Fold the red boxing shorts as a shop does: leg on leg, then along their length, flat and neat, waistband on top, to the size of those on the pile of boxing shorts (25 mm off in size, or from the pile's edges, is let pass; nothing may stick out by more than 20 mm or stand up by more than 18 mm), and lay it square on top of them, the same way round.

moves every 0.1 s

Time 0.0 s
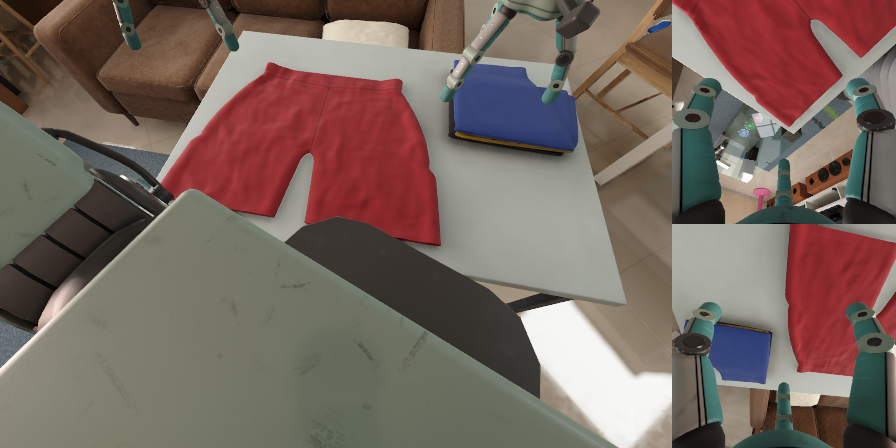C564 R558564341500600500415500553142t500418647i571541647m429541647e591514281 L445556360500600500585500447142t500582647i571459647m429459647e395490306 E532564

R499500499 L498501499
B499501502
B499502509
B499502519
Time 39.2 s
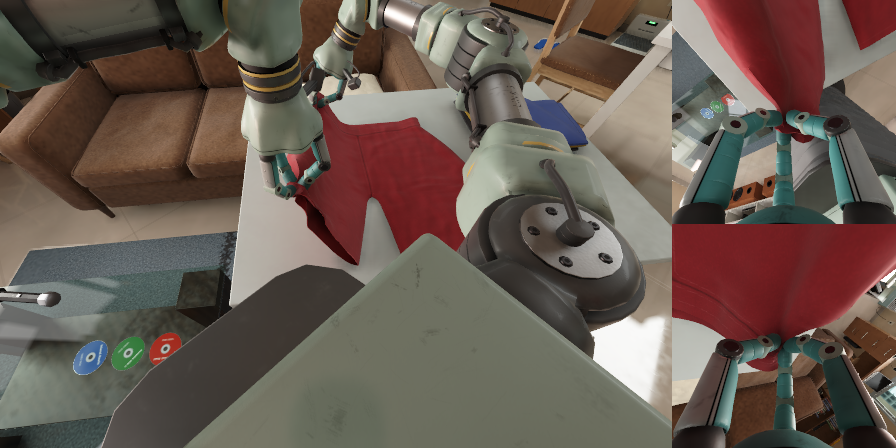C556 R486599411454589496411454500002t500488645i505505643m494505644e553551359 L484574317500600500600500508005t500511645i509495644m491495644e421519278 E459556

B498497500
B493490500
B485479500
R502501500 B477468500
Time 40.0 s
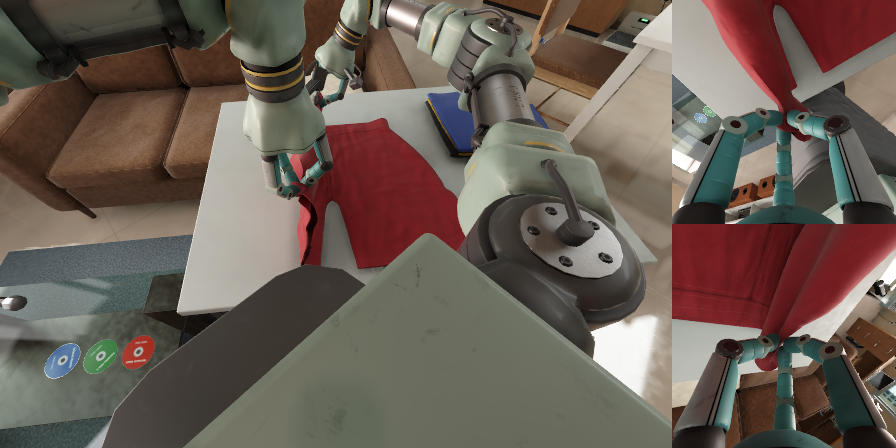C557 R486601409453588495412453500002t500488645i505505643m494505644e554550354 L484575315500600499600500508005t500511645i509495644m491495644e421518273 E459556

B464448500
B465453500
B469459500
R499505502 B476467499
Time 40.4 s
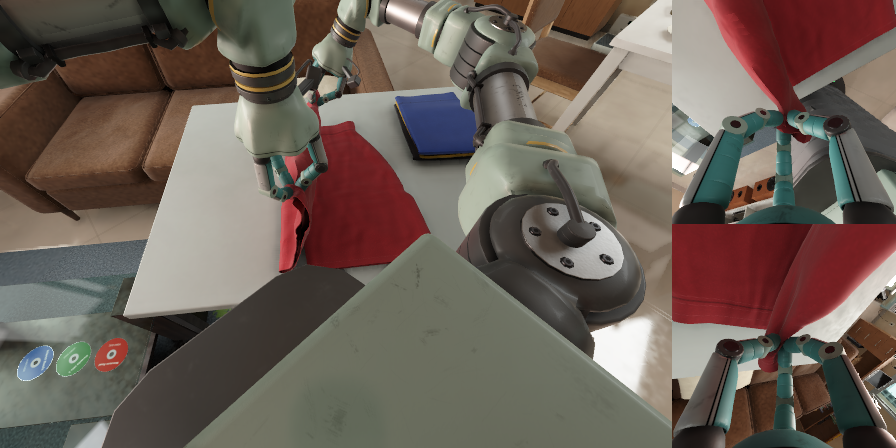C556 R485596410453588497412453499002t500488645i505505643m494505644e554549360 L483573316500600501600500508005t500511645i509495644m491495644e419517278 E459556

R497511509 B484476499
L495506510 B492487500
hold
hold
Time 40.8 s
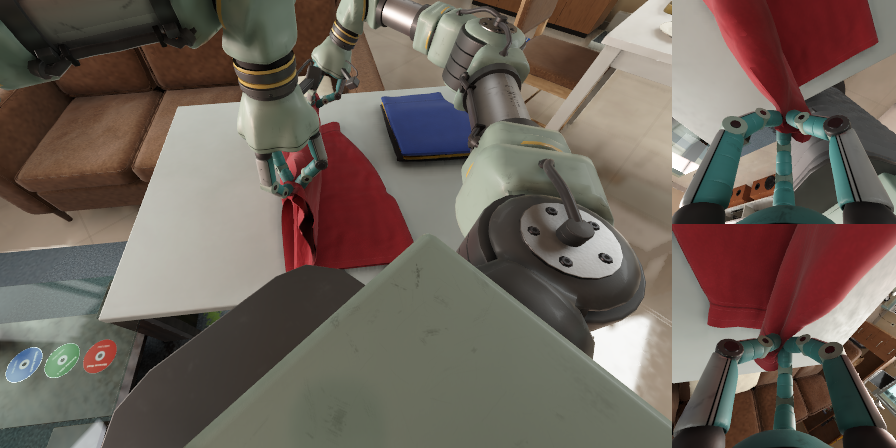C557 R484600411453588495412453500002t500488645i505505643m494505644e551550357 L483574317500600499600500508005t500511645i509495644m491495644e419518275 E459556

hold
hold
hold
R501504503
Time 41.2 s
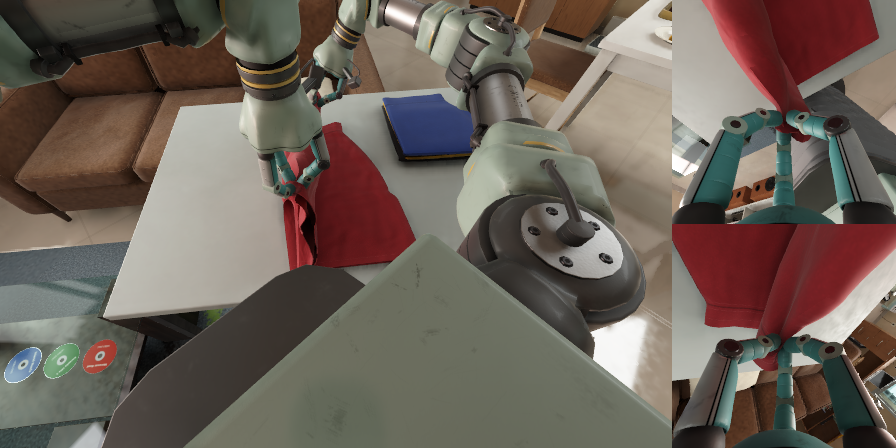C556 R486598412454588496411453499002t500488645i505505643m494505644e553550359 L484574317500600500600500508005t500511645i509495644m491495644e422518278 E459556

hold
hold
hold
hold
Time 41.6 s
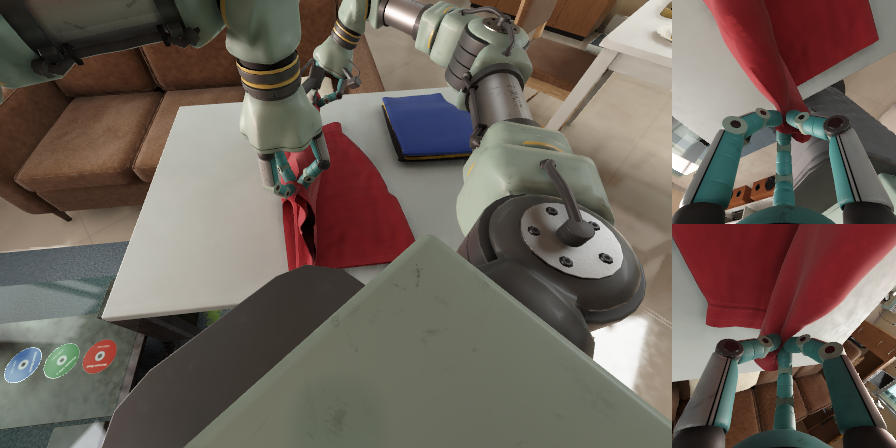C556 R485599411453588496412453499002t500488645i505505643m494505644e553550359 L484574317500600500600500508005t500511645i509495644m491495644e421518277 E459556

hold
hold
hold
hold
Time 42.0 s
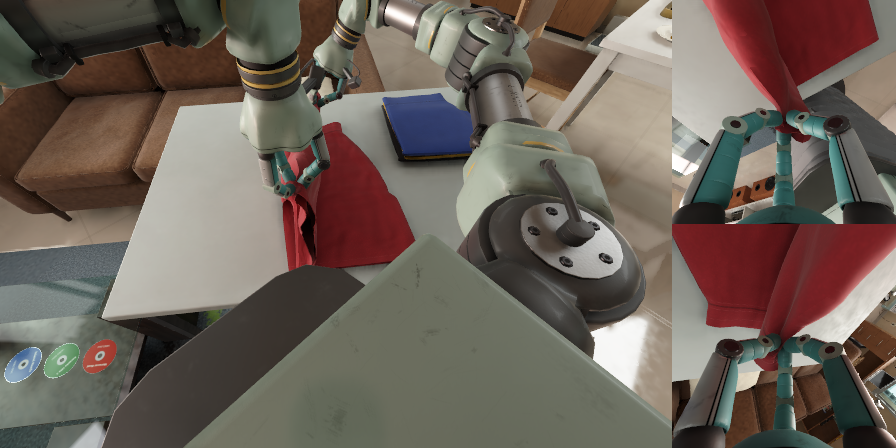C556 R485599411453588496412453499002t500488645i505505643m494505644e553550359 L484574317500600500600500508005t500511645i509495644m491495644e421518277 E459556

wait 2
R498500499 L497501499
R497500499 B499499500
R495500499 L495501499 B498498500
R494501499 L494500499 B498497500
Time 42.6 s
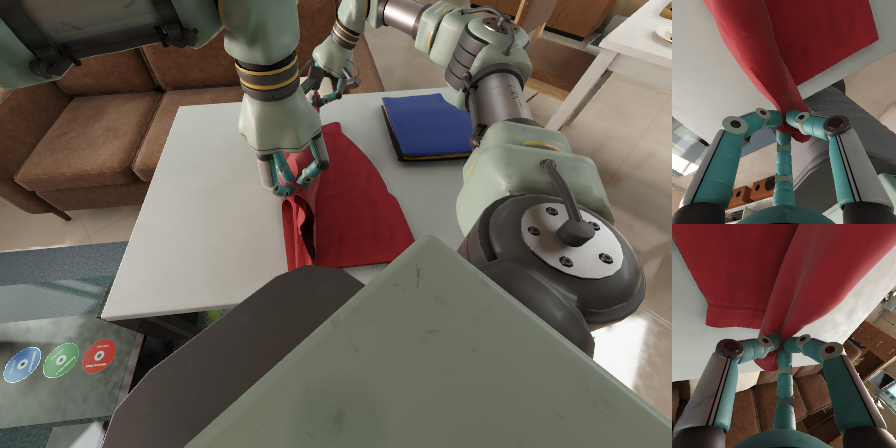C556 R485598411454588496411453499002t500488645i505505643m494505644e553550359 L483574317500600500600500508005t500511645i509495644m491495644e421518277 E459556

R493501499 L493500499 B497496500
R491501500 L490500499 B496494500
R489501499 L489501499 B496493500
R488501499 L488501499 B495493500
